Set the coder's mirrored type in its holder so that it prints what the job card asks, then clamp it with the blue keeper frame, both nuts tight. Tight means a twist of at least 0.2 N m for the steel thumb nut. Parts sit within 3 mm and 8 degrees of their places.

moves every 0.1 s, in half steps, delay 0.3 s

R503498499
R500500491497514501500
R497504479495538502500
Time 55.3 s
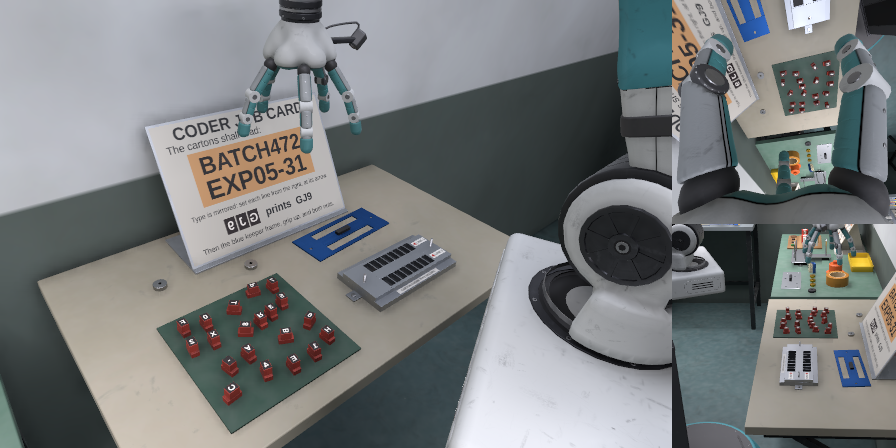C533 R489565428500600500456500410158t500410647i585472647m553573647r447573647l415472647e552464357

R495506469493560501500
R493508461491574500500
R491510455488580501500
R492510454489582499500
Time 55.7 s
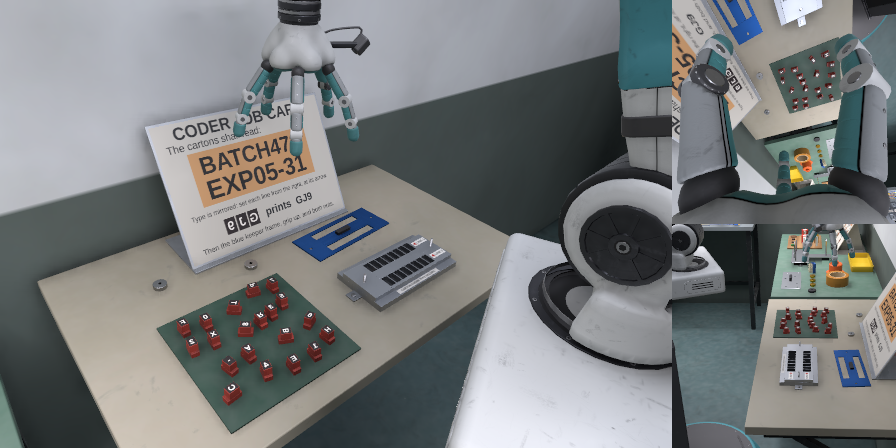C533 R488565424499600497435497424158t500410647i585472647m553573647r447573647l415472647e552463356

R493508456487582498500
R493508456486582497500
R491510455485582495500
R491510455486582493500
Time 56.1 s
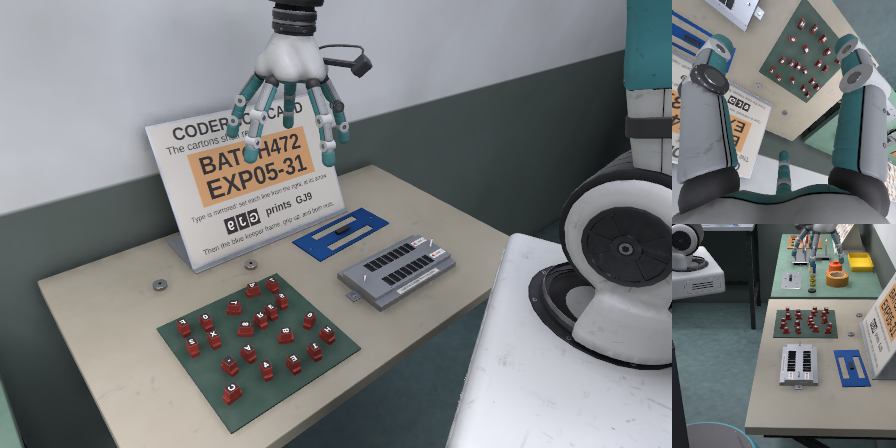C533 R486568414496599490403493476158t500410647i585472647m553573647r447573647l415472647e553463354

R493510456484582492500
R493508456483582489500
R491508455483580489500
R491510455482580487500
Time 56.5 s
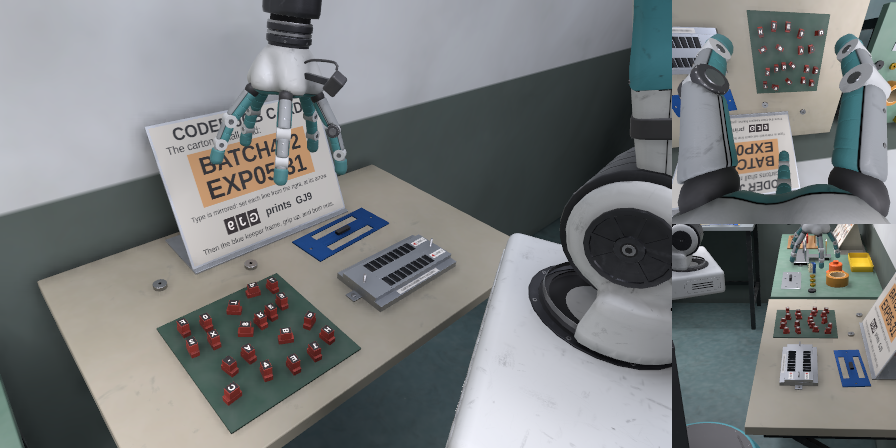C533 R484570404492598483407499537158t500410647i585472647m553573647r447573647l414472647e554462352

R492510458482578487500
R493508461482572487500
R495506469486558488500
R498504477489542490500
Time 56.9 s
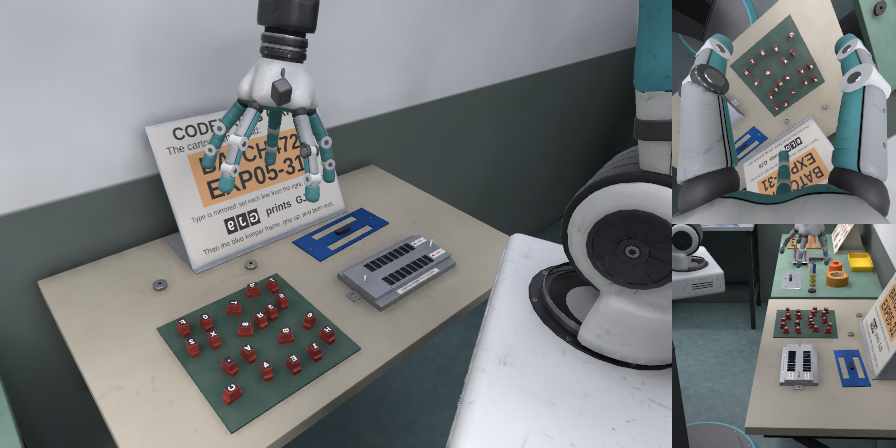C533 R481573394490597476445515582158t500410647i585472647m553573647r447573647l414472647e554462351

R500502487494526495500
R501500494
hold
hold
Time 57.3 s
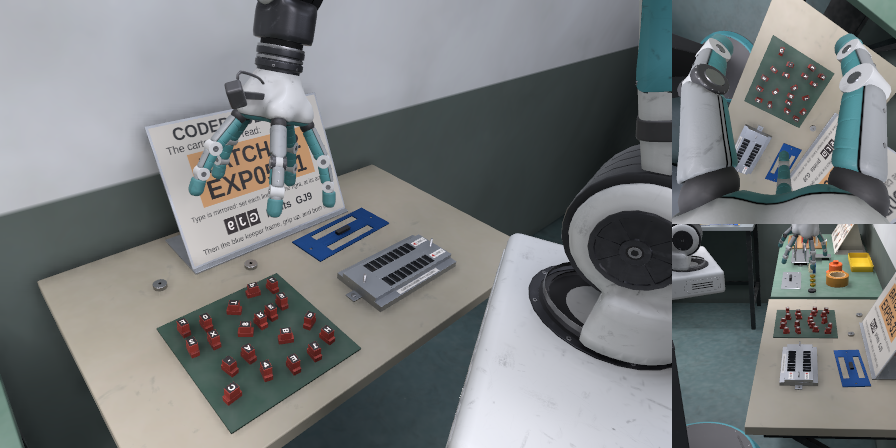C533 R480574389488595472476525594158t500410647i585472647m553573647r447573647l414472647e554462350

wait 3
R504496500
hold
R504498502
hold
hold
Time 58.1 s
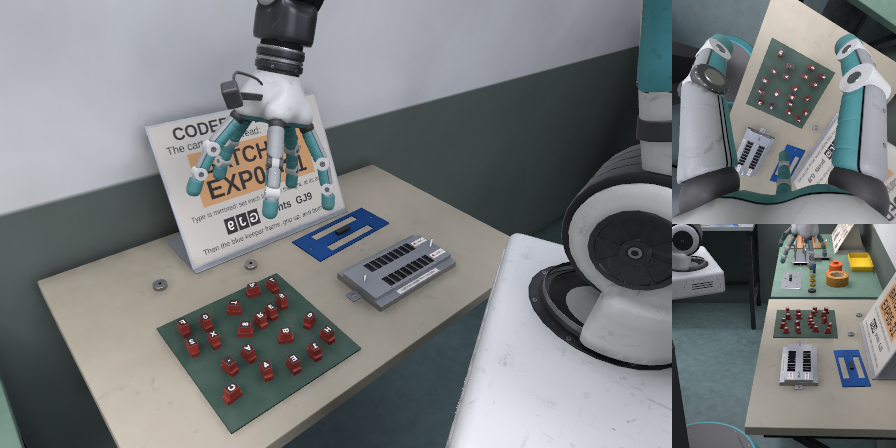C533 R480574389487595472477525594158t500410647i585472647m553573647r447573647l414472647e554462350

hold
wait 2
Rt500502500i513496493m497496501r492511493l487496493
Rt500522506i514495492m490486505r491512492l486495492
Rt500528507i515495491m490486505r491512491l485495491
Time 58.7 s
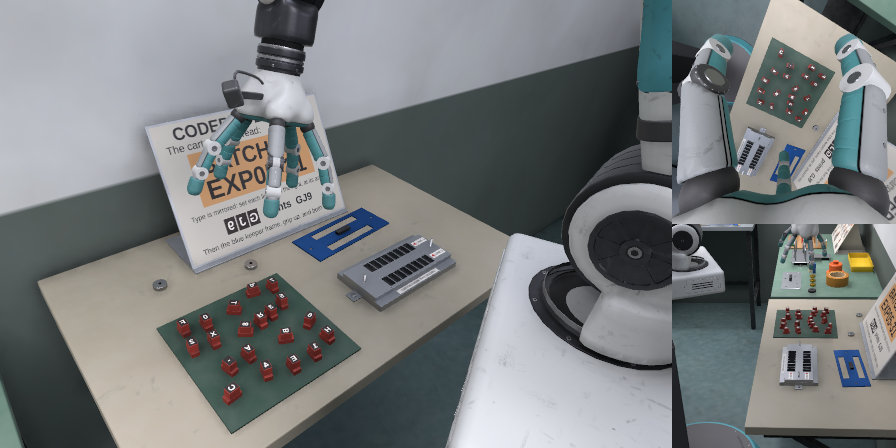C533 R480574389487595472477525594158t500410647i585472647m553573647r447573647l414472647e554462350

Rt500528506i513496491m489485504r492511491l487496491
Rt500528502i512496491m489485503r492510491l488496491
Rt500529500i510497492m489485502r494509492l490497492
Rt500522499m489485501
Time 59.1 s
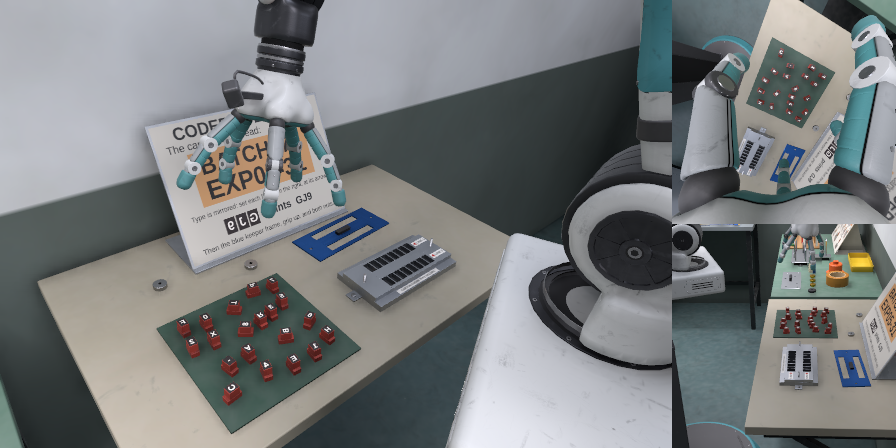C533 R480574389487595472477525594145t500437654i602467637m543559652r437586637l398467637e554462350

Rt500514497m489485499
Rt500508497m489485498
Rt500507496m490486497
Rt500508495m490486496
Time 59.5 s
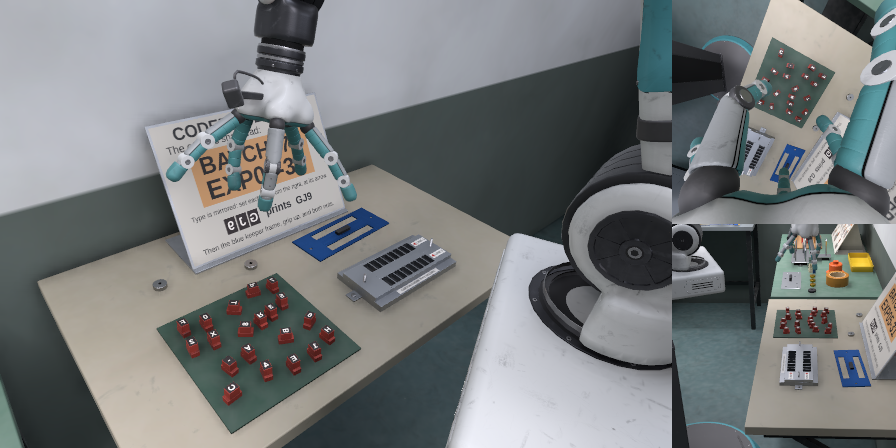C533 R480574389487595472477525594115t500468652i611464630m528538653r431595630l389464630e554462350

Rt500507496m490487496
R503500499m492489497
R503508499m495493498e500508500
R503522499e500524500
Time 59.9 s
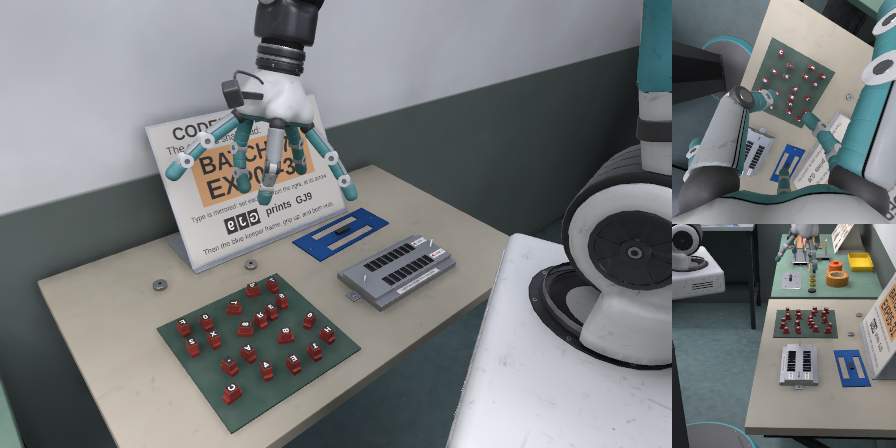C533 R480574389487595472477525594097t500476647i612464630m517523649r431595630l388464630e554462350

R503538499e499538502
R502548501e496544503
R502550501e496544503
R504544502e499542502
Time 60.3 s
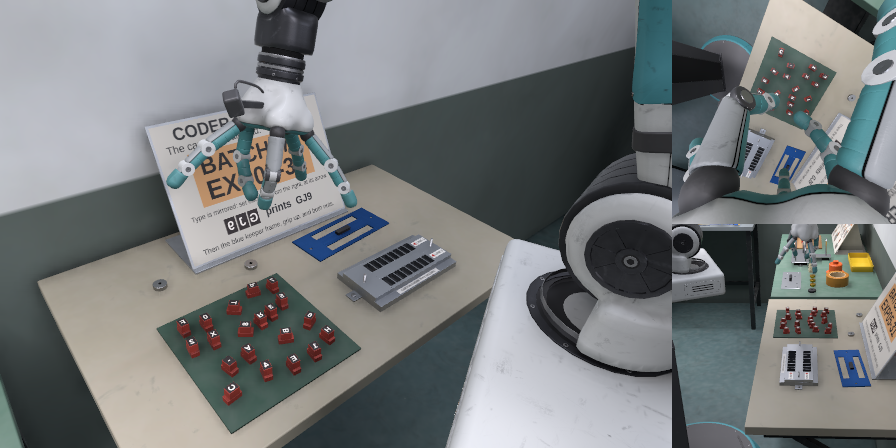C533 R480579389488595472477525594091t500478647i612464630m512517647r431595630l388464630e554466350

R504538500e500540500
R503536499e501540498
R503538499e500542500
R502532501e504540497
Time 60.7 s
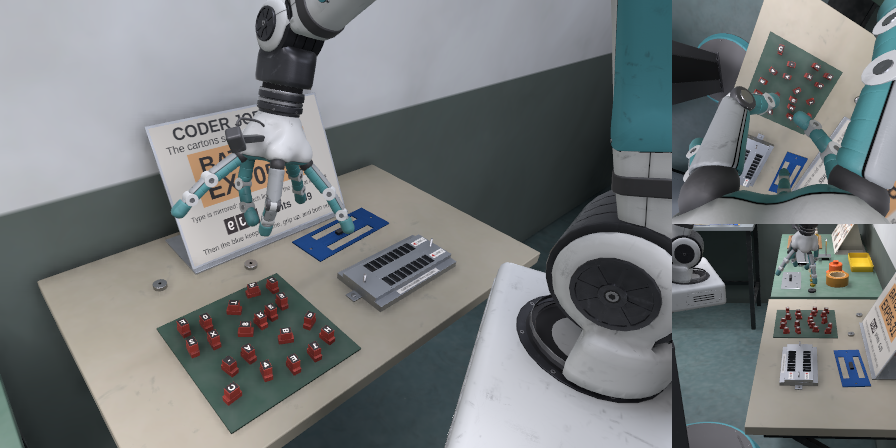C533 R480590389487595472477525594091t500478647i612464630m512517647r431595630l388464630e554475350

R502518501e504532496
hold
hold
hold
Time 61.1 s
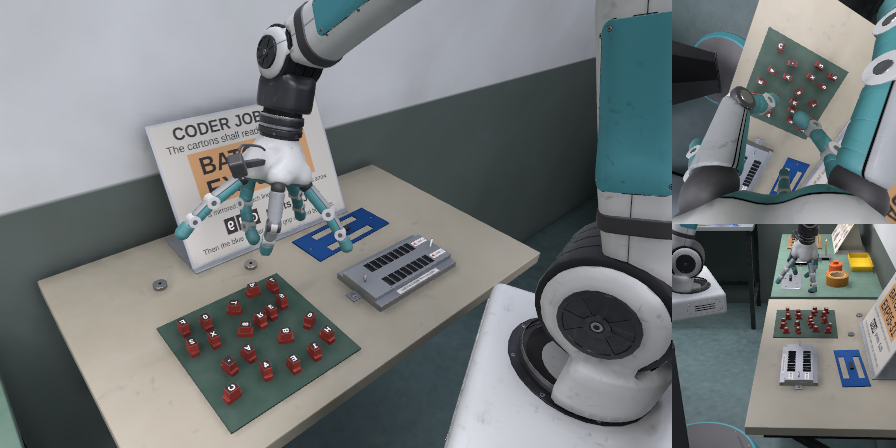C533 R480596389487595472477525594091t500478647i612464630m512517647r431595630l388464630e554484350

hold
R503500499
R504510500504490502500
R508530502509472504500
R512552504516452508500
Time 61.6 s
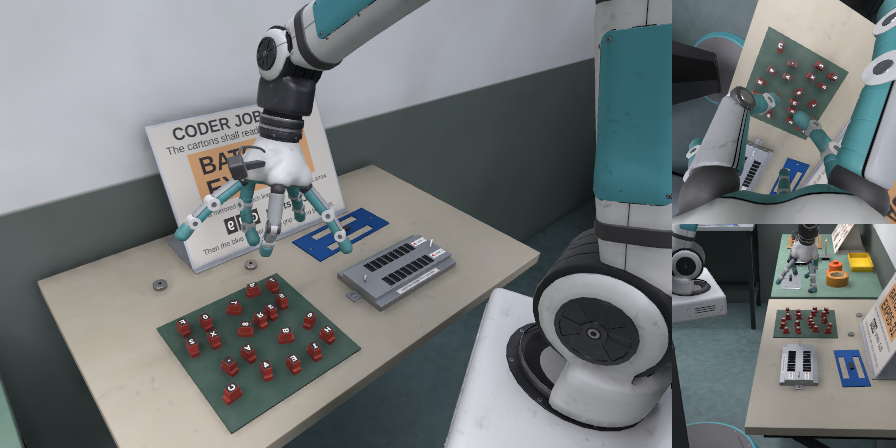C533 R480596389487595472477525594091t500478647i612464630m512517647r431595630l388464630e554484350

R514566503520438510500
R514572503522430509500
R516574503521428506500
R516574503522426504500
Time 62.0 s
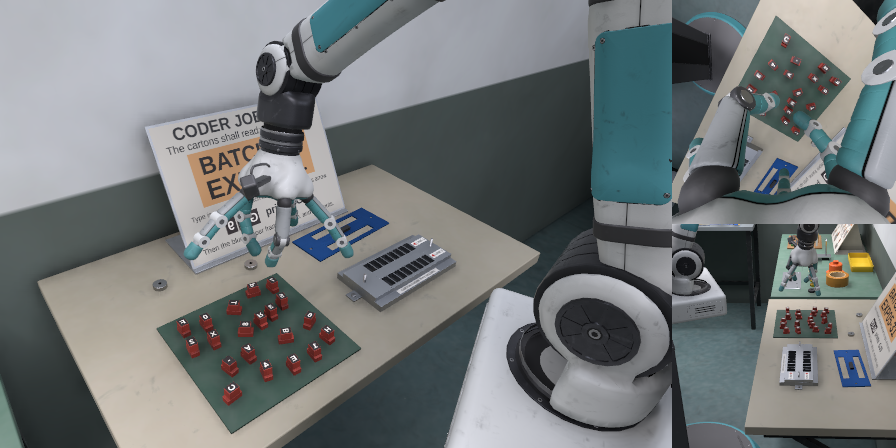C533 R481604389490597477452516586091t500478647i612464629m512517647r431595630l388464629e551485351

R516574503521426503500
R515572501518430500500
R514568503517436497500
R512560504514448498500
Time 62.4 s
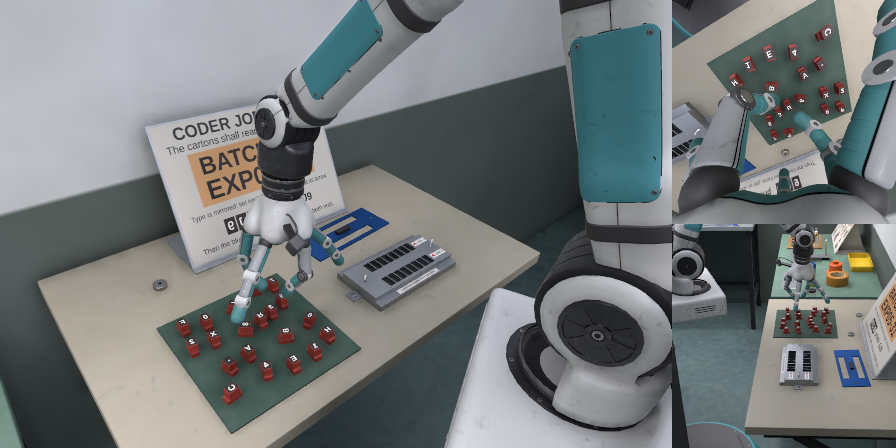C533 R484621390495599489413502550091t500478647i612464629m512517647r431595630l388464629e545487355

R508548502509466500500
R506532501504482500500
R504514500
hold
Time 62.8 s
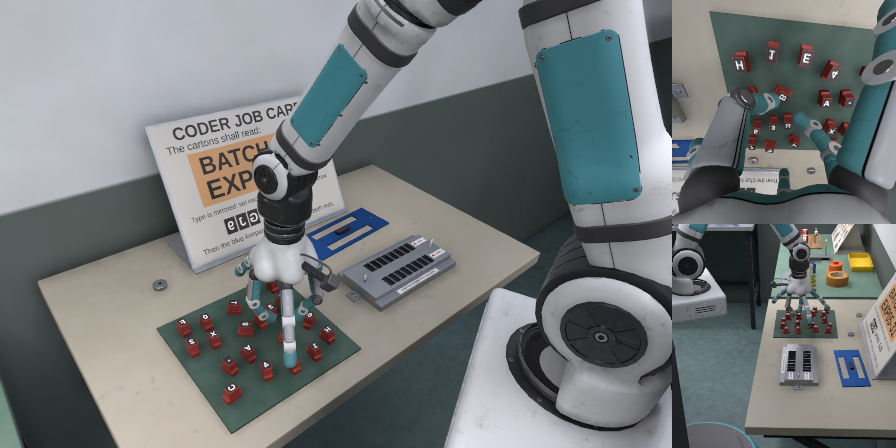C533 R487635391499600498400500508091t500478647i612464629m512517647r431595630l388464629e537491358

hold
R502498501500500500500
hold
hold
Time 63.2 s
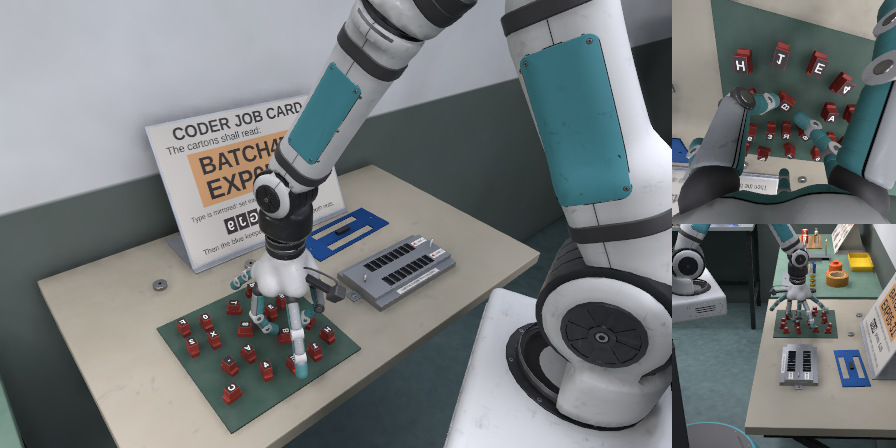C533 R487638391500600500400500503091t500478647i612464629m512517647r431595630l388464629e536492359

R503498499
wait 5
R502506501500506500500
R501514503500510500500
R502516501
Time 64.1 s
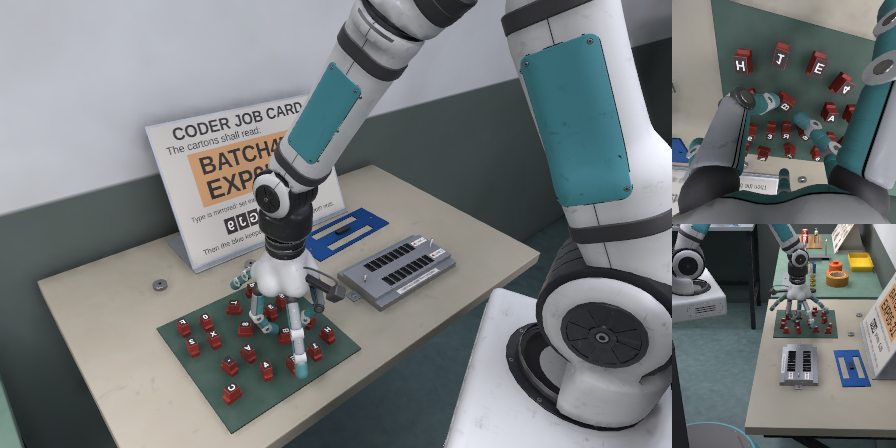C533 R487638391500600500400500503091t500478647i612464629m512517647r431595630l388464629e536492359

R502514501
R503510499
R503506499
hold
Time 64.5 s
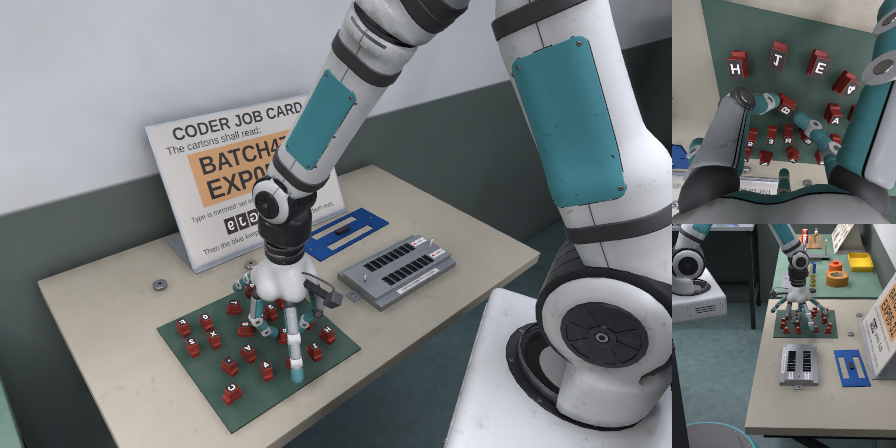C533 R487641391500600500400500507091t500478647i612464629m512517647r431595630l388464629e534493361

R502500501
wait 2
Rt500502500m499499500
hold
Rt500502500m499499500
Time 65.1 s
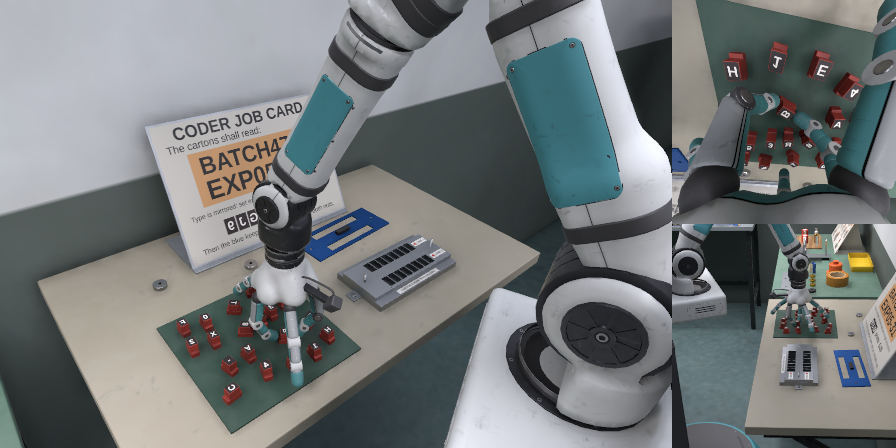C533 R487642391500600500400500507088t500480647i612464629m511516647r431595630l388464629e533494361

Rt500502500m499498500
Rt500502500
Rt500502500
Rt500502500m499499500
Rt500502500m499499500
Rm499499500
Rm499499500
Rt500502500
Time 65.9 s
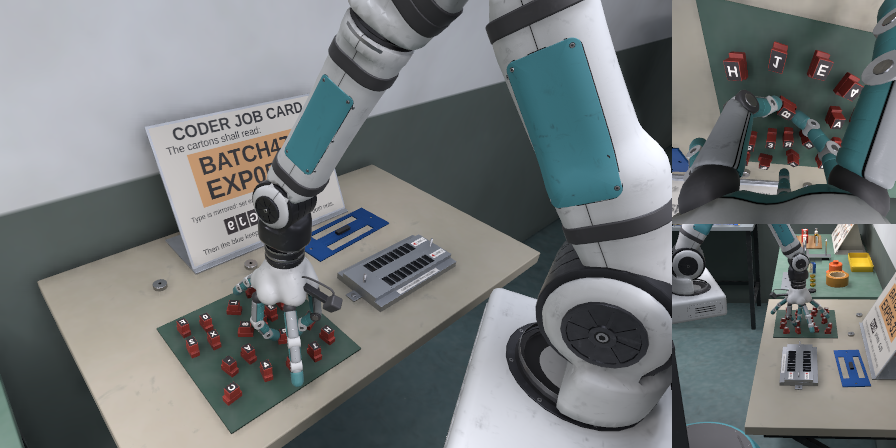C533 R487642391500600500400500507085t500483647i612464629m510514647r431595630l388464629e533494361

Rt500503499m499498500
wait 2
R503494499
R503474499t500501499
R505452503500502500500m500497499
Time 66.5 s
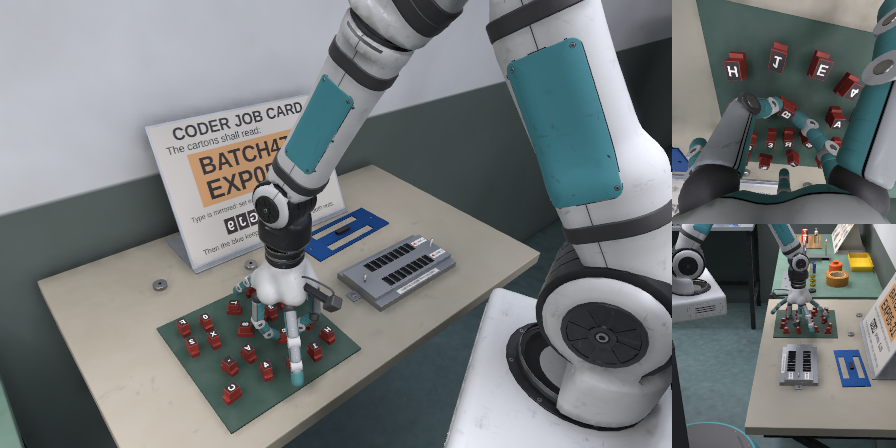C533 R487642391500600500400500507084t500484647i612464629m510514648r431595630l388464629e533494361

R520444519503508499500t500500499
R538450536503518499500
R558468560504530500500
R576484577505538498500
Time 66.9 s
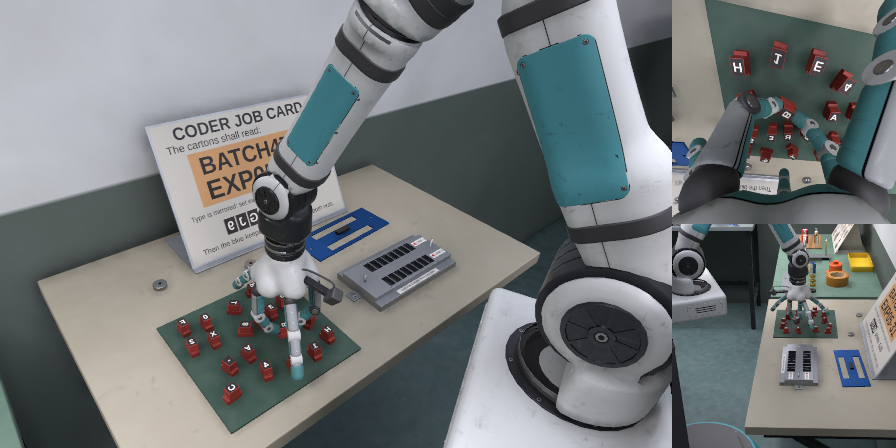C533 R488635392500600500400500509084t500484646i612464629m510514648r431595630l388464629e539490358

R585496586505542498500
R588500588507544499500
R590500589509544500500
R590500589509544500500
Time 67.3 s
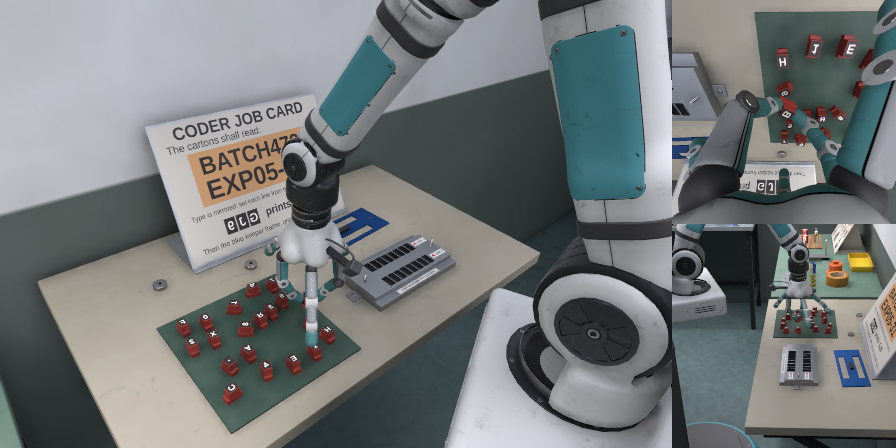C533 R501630406501600503405500531085t500483646i612464629m511513648r431595630l388464629e547488360

R589500591509546500500
R589500591509546500500
R589500591509544500500
R588500588511544501500
